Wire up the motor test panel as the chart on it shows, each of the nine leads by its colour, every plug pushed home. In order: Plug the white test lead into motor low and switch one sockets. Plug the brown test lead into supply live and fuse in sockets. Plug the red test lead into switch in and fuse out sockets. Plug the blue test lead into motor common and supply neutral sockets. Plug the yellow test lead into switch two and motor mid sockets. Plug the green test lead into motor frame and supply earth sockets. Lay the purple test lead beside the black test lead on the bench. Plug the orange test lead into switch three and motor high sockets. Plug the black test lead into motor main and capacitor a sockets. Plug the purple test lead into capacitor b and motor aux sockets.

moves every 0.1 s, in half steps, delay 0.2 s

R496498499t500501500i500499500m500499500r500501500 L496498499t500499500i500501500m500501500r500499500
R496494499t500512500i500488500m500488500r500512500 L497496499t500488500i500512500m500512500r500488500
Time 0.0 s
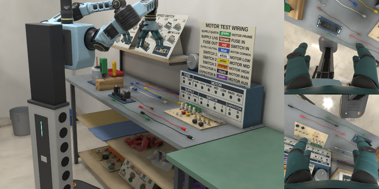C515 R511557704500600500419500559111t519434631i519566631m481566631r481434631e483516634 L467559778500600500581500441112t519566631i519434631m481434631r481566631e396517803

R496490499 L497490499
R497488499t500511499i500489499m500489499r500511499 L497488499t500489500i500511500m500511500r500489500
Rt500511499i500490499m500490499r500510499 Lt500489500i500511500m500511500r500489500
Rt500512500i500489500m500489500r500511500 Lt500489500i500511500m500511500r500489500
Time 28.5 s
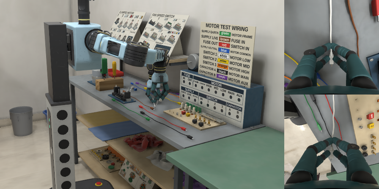C515 R524620681500600500599500514000t518498631i519507633m481511630r481490629e492553612 L520649764500600500400500495000t519503632i519493632m481489630r481510630e459573808

hold
hold
hold
hold
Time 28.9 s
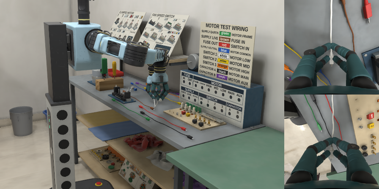C515 R523620681500600500599500514000t518498631i519507633m481511630r481490629e492553612 L519643764500600500400500495000t519503632i519493632m481489630r481510630e460571809

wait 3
L498478501
R497498503 L497456499
R498496507500496500500 L497428499500502500500
R498492513500488500500 L497414499500506500500
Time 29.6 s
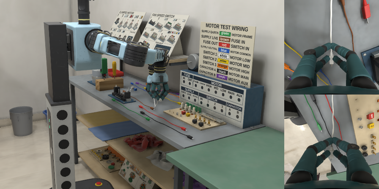C515 R524620681500600500599500514000t518498631i519507633m481511630r481490629e492553612 L520641764500600500400500495000t519503632i519493632m481489630r481510630e460570809

R503482525500474500500 L497410497500516500500e505456513
R507470538500456500500 L497418497500528500500
R512458555500438500500e544494539 L496432495500540500500
R515448565500422500500e550496550 L494446496500548500500
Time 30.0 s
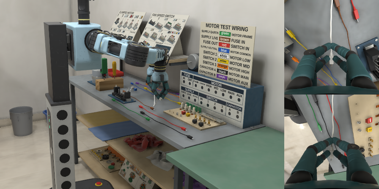C515 R524619683500600500597500523000t518498631i519507633m481511630r481490629e493554613 L519628763500600500400500501000t519503632i519493632m481489630r481510630e460565811

R516442573500414500500e552496556 L494454496500552500500
R515440576500410500500m500464475e551496560 L494456496501554502500
R515440576500410500500e552490566 L494456496501556502500
R515440576500410500500 L495458493500556500500
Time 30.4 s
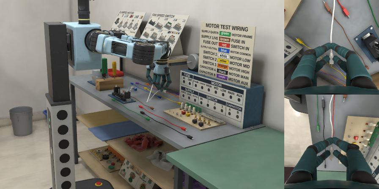C515 R527610694500600500579500562000t518498631i519507633m481511630r481490629e500553620 L519618762501600500404501527000t519503632i519493632m481489630r481510630e461560813

R516440575500408500500 L495456493500556500500
R517440577502408499500 L494456494500556500500
R515440576502408499500 L494456496500556500500
R515440576501410497500 L494456496500554500500
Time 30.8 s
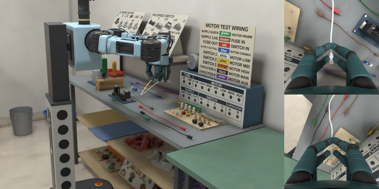C515 R530601706499600500538501593000t518498631i519507633m481511630r481489629e509552631 L519611761500600500417500556000t519503632i519493632m481489630r481510630e461557813

R514442574501412497500 L496458495500554500500
R515444571501416497500 L495458493500552500500
R512452562500426500500e517474564 L494466496500544500500
R509460548500442500500e512480551 L494472496500536500500
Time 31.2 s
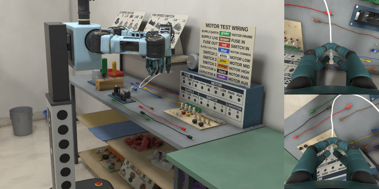C515 R533591718500600500487500599000t518498631i519507633m481511630r481489629e514549643 L518604760501600500439500579000t519503632i519493632m481489630r481510630e462553813

R504476528500464500500e507488531 L497482497500522500500
R501488515e502494516 L497490499
L497496499e503494497
Le503500497
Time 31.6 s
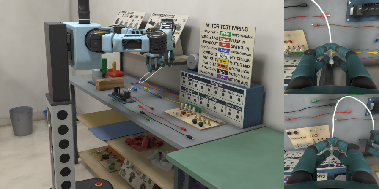C515 R535585726499600500457500590000t518498631i519507633m481511630r481489629e517546653 L518600760500600500455500589000t519503632i519493632m481489630r481510630e462551812

R498496501501500497500
hold
hold
R497498499500500500500
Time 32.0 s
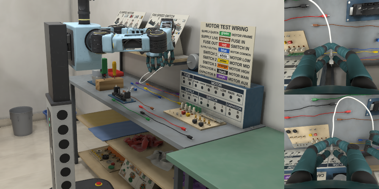C515 R535585726500600500456500590000t518498631i519507633m481511630r481489629e517544653 L518600760500600500456500590000t519503632i519493632m481489630r481510630e462550812

hold
B500497500
B501491501
R497500499 B502482502
B504472503
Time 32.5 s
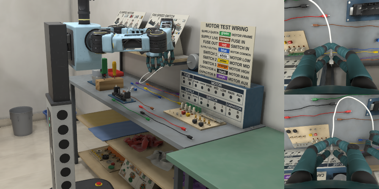C515 R535585726500600500456500590000t518498631i519507633m481511630r481489629e517544653 L518600759500600500456501590000t519503632i519493632m481489630r481510630e462550812

B505462504
B506454505
B507448506
B508443507
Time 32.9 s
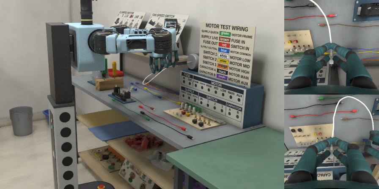C515 R541585716500600500455500589000t518498631i519507633m481511630r481489629e523544644 L524600750500600499455501589000t519503632i519493632m481489630r481510630e467550803

B508438508
B508435508
B508434507
B509435507
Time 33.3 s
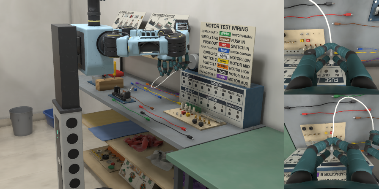C515 R553585698500600500453500588000t518498631i519507633m481511630r481489629e536544626 L535600731500600500453501588000t519503632i519493632m481489630r481510630e477550784

B509436507
B508439507
B507444507
B506450506
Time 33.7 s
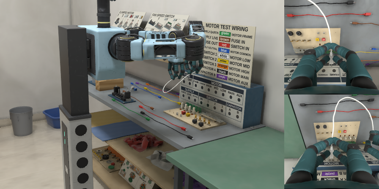C515 R567585677500600500451500587000t518498631i519507633m481511630r481489629e551544605 L549600709500600500451500587000t518503631i519493632m481489630r481510630e489550762

B505457505
B504465504
B504474503
B502483502
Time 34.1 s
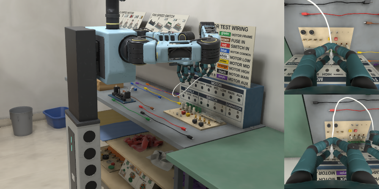C515 R578585661500600500450500586000t518498631i519507633m481511630r481489629e563544589 L559600694500600500450500586000t518503631i519493632m481489630r481510630e498550745

hold
hold
hold
hold
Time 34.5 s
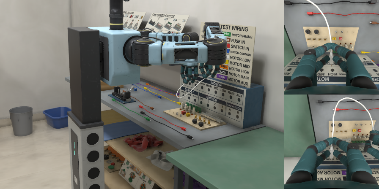C515 R581585657500600500449500586000t518498631i519507633m481511630r481489629e568544584 L562600689500600500449500586000t518503631i519493632m481489630r481510630e502550738

hold
hold
hold
hold
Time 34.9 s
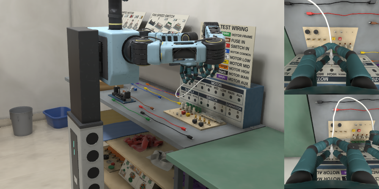C515 R580585658500600500449500586000t518498631i519507633m481511630r481489629e568544583 L561600690500600500449500586000t518503631i519493632m481489630r481510630e502550738

hold
hold
hold
hold
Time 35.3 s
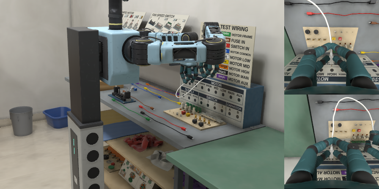C515 R580585658500600500449500586000t518498631i519507633m481511630r481489629e568544583 L561600690500600500449500586000t518503631i519493632m481489630r481510630e502550738

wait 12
L505520509495500498500
R498500501 L515544518489500493500
R499500503 L528578530483502489500
R501500504 L536602540478502487500
R501500504 L542620546475502484500
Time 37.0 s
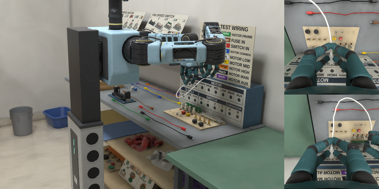C515 R580585657500600500449500586000t518498631i519507633m481511630r481489629e568544583 L562603690501600498449503586000t518503631i519493632m481489630r481510630e501552739

R501500504 L547624547474502482500
L547616542477500485500
R499500503 L547602536483500487500
L544580527
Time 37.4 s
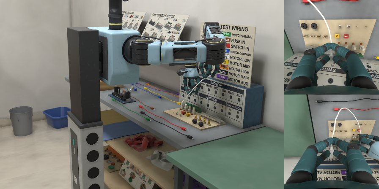C515 R581585658500600500449500586000t518498631i519507633m481511630r481489629e568545584 L570621697508598484451518585000t518503631i519493632m481489630r481510630e497563742

L541560519495500493500
R497498499 L532540512
L524526506
hold
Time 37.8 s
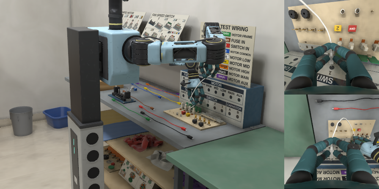C515 R581586659500600500449500586000t518498631i519507633m481511630r481489629e568545584 L577635702513596476452527584000t519503631i519493632m481489630r481510630e498570737

hold
L500500500
hold
hold
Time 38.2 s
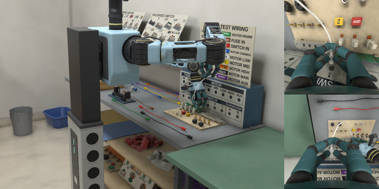C515 R581585658500600500449500586000t518498631i519507633m481511630r481489629e568545584 L581639703514596476452527584000t519503631i519493632m481489630r481510630e500571734

hold
L501498504499500498500
L506500506501500497500
L510500509
L512500509501500497500
L510498509
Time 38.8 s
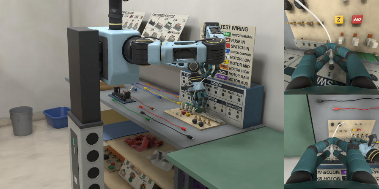C515 R581585658500600500449500586000t518498631i519507633m481511630r481489629e568545584 L582639703515596477453528584000t519503631i519493632m481489630r481510630e500571734

L508498505
hold
L503498503
hold
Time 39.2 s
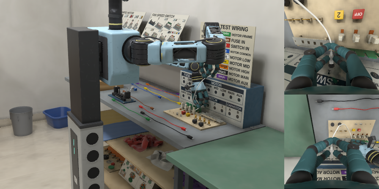C515 R581585658500600500449500586000t518498631i519507633m481511630r481489629e568545584 L583639704515596477453528584000t519503631i519493632m481489630r481510630e501571732

hold
hold
L506500504
L511500507
L514500510
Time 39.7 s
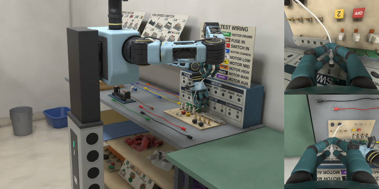C515 R581585658500600500449500586000t518498631i519507633m481511630r481489629e568545584 L584639705515596477453528584000t519503631i519493632m481489630r481510630e501571732

L519498512
L519500512
hold
hold
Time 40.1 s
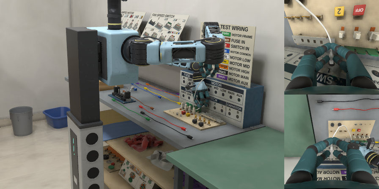C515 R580585658500600500449500586000t518498631i519507633m481511630r481489629e568545584 L585639705515596477453528584000t519503631i519493632m481489630r481510630e503571730

hold
Lm500536475
hold
L506500504t500476484i500535474m500533479r500468479
L501500502t500490492i500519487m500519490r500482490
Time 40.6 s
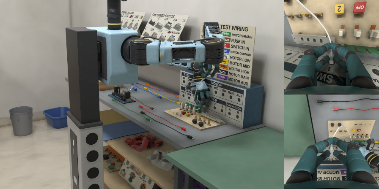C515 R581585658500600500449500586000t518498631i519507633m481511630r481489629e568545585 L586639706515596477453528584000t519503631i519493632m481489630r481510630e504571728

L498498501t500508498i500497497m500500499r500500499e497494510
Lt500515500i500489499m500493501r500507501e498494507
R498506513 L496494499t500515501i500487501m500493501r500508502
R497514533 L484486497t500509501m500493501r500507501
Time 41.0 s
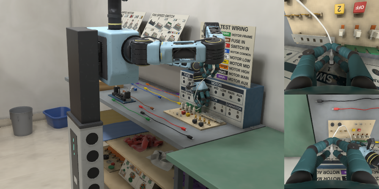C515 R581585658500600500449500586000t518498631i519507633m481511630r481489629e568545585 L586639706515596477453528584000t519507630i519493630m481487630r481512630e503571729

R499532551502498499500 L468470493i500495500m500497500r500503500
R506552564505498502500 L452452490i500499500
R518572562510496505500 L440434486503500503500t500499500m500501500r500499500
R530588547513496508500 L429414481509500507500
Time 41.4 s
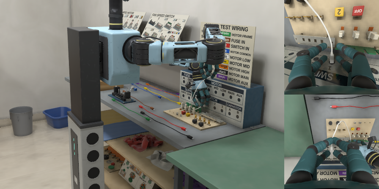C515 R582589664500600500449500586000t518498631i519507633m481511630r481489629e568545588 L584636705516596477453528584021t519519631i519481631m481481631r481519631e502570733

R539594533517494507500 L423396475516500514500e481446543
R544592522517496507500 L417380470523500517500e492432531
R544582520514496503500 L416374469526500520500
R540568522 L420380472526498520500
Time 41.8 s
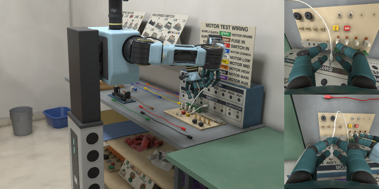C515 R587603672495600507447491584000t518498631i519507633m481511630r481489629e568552594 L573622702513598483452521585020t519518631i519482631m481482631r481518631e496565742

R532554523 L432400478521498518500
R524538519 L450428484516500514500
R515524512 L469456492510500509500
R506512506
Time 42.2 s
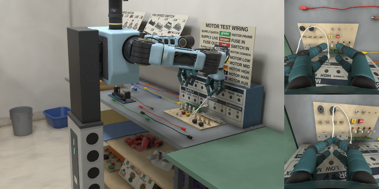C515 R593614676493599511446487583000t518498631i519507633m481511630r481489629e567557598 L560604698504600497450505586020t519518631i519482631m481482631r481518631e496554745

L492490496
hold
L497498499501500502500
hold
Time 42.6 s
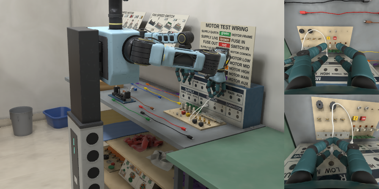C515 R595616677493599512446487583000t518498631i519507633m481511630r481489629e567559601 L558600698501600500450501586020t519518631i519482631m481482631r481518631e497551745

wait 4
R499498498
hold
hold
R497498499
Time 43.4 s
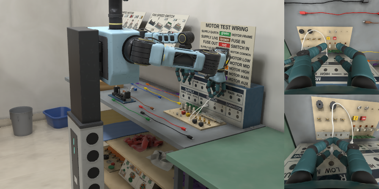C515 R595616677494599512446487583000t518498631i519507633m481511630r481489629e567559601 L558600698500600500450500586020t519518631i519482631m481482631r481518631e497551744

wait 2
R501498504501502502500
R508500510501504502500
R512500510
R512500510
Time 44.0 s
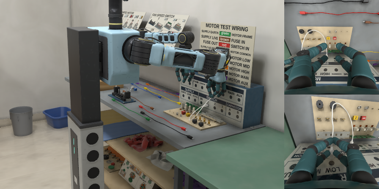C515 R595616677493599512447486583000t518498631i519507633m481511630r481489629e567559601 L558600697500600500450500586020t519518631i519482631m481482631r481518631e497551744

R508496505
R506494504
hold
R503496501
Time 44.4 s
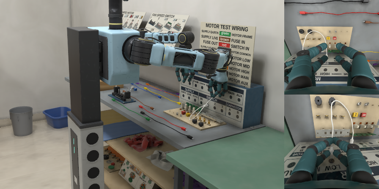C515 R597616679493599512448486584000t518498631i519507633m481511630r481489629e566559604 L558600698500600500450500586020t519518631i519482631m481482631r481518631e497551744

hold
hold
R500498500
hold
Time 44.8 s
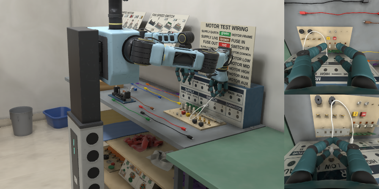C515 R598616679493599512448486584000t518498631i519507633m481511630r481489629e566558605 L558600698500600500450500586020t519518631i519482631m481482631r481518631e497551744

hold
R503498503
R509498507500500500500
R514496510
R517498513
R514498510
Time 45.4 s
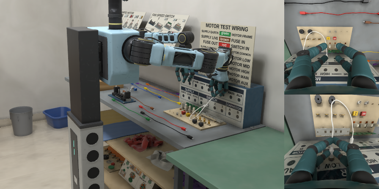C515 R599616680492599512448486584000t518498631i519507633m481511630r481489629e566558606 L557600697500600500450500586020t519518631i519482631m481482631r481518631e497551744

hold
hold
hold
R503502501
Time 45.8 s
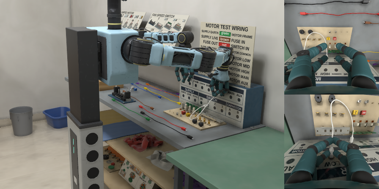C515 R600615680492599511448486584000t519498631i519507633m481511630r481489629e565558609 L557600697500600500450500586020t519518631i519482631m481482631r481518631e497551744

R497504499500500500500
R497504497
R497502499
R501500502
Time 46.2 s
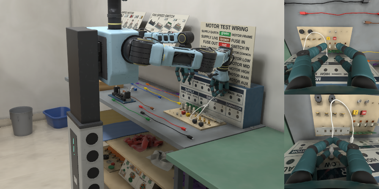C515 R599616680492599511448486584000t519498631i519507633m481511630r481489629e565558609 L558600697500600500450500586020t519518631i519482631m481482631r481518631e497551744

R506498504
R511498507
R514500510
R514500510
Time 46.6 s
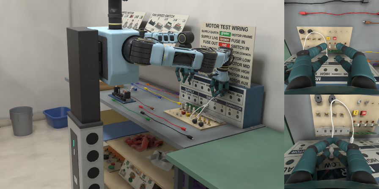C515 R599616680491599511447486584000t518498631i519507633m481511630r481489629e565558608 L557600697500600500450500586020t519518631i519482631m481482631r481518631e497551744

R512502509
hold
hold
hold
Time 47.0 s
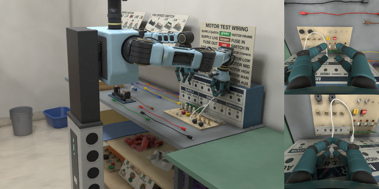C515 R601616681491599511448486584000t519498631i519507633m481511630r481489629e565558611 L557600697500600500450500586020t519518631i519482631m481482631r481518631e497551744

R503500501t500525483i500460469r500534477
R497498499t500516489i500469479m500473484r500526485
Rt500498497i500491492m500491495r500508496
R497498499t500486500i500509498m500505500r500495501 L497500503500498500500
R492490495t500485501i500511500m500507501r500493502 L486506514500484500500
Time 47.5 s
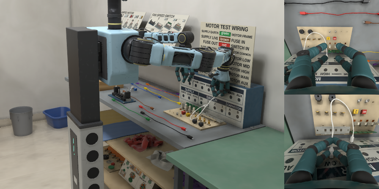C515 R600616681491599511447486584000t518498631i519507633m481511630r481489630e565558610 L557600697500600500450500586020t519518631i519482631m481482631r481518631e497551744

R483478489i500511501m500508501r500493501e507488478 L473514531500468500500
R467462480500504500500t500495501m500505501r500495501e512484462 L456526554500444500500
R453452475500508500500t500499500m500502500r500498500e513482455 L444534574500426500500
R435454479497524503500e510486458 L436542587500412500500
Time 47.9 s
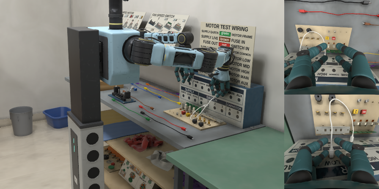C515 R600615681492599511448486584016t518483631i519515631m481517631r481483631e566558608 L556601700500600500444500583020t519518631i519482631m481482631r481518631e495552746

R422462490493542505500m500499500r500501500e506488468 L433544592500406500500
R408476505491564505500e503492484 L432546595500404500500
R400488517489580506500 L433546597501404502500
R392496524488592507500 L432546595499404503500e409506537
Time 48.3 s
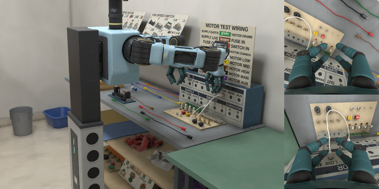C515 R591608677493599511457487589019t518482631i519518631m481518631r481481631e568555600 L547608712501600500413501549020t519518631i519482631m481482631r481518631e483555755

R391498527488596507500 L432546595499404503500
R389500527489596504500 L432546595500404500500
R391500527491596503500 L433544592500406500500
R390500525490596502500 L440540581500416500500
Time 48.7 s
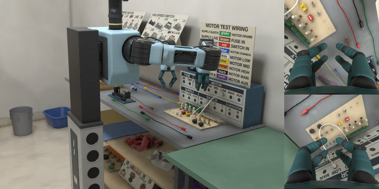C515 R575606681495600508504492600019t518482631i519518631m481518631r481482631e567554600 L536615728500600499400500496020t519518631i519482631m481482631r481518631e467557762

R392500526492596501500e489502546 L449532570501430502500
R394506525492594501500e486504554 L464522547503450501500
R402518523494588500500e484508550 L478514527503470501500
R413546519494578500500
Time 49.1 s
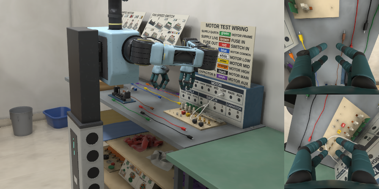C515 R557606685498600504555498583019t518482631i519518631m481518631r481482631e566555607 L526622743501600499414500449020t519518631i519482631m481482631r481518631e453557765

R429572515496564499500
R446586511497548499500 L499498498500498500500
R462582507500532500500 L499498498
R477558502500518500500
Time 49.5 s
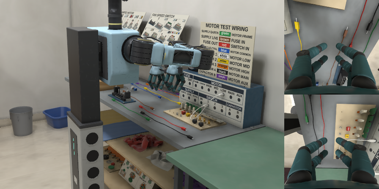C515 R542613689499600501587500550019t518482631i519518631m481518631r481482631e563558615 L524624747500600500422500438020t519518631i519482631m481482631r481518631e450557765

hold
hold
hold
hold
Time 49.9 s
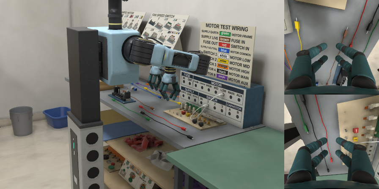C515 R537624691500600500593501537019t518482631i519518631m481518631r481482631e561564618 L524624747500600500422500438020t519518631i519482631m481482631r481518631e450557765

hold
hold
R501498497
L501498496
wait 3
R499500496
